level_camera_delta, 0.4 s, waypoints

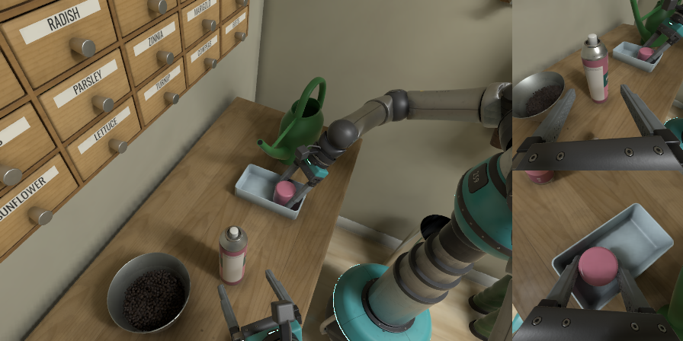R 123 666 498, -51 83 -21, -40 -1 92, 56. L 26 558 213, -30 47 83, 94 0 34, 80. Camera 691, 6 75 66, 100 -8 0

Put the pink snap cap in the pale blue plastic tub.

R500502500500500500490 L503494491501500499500
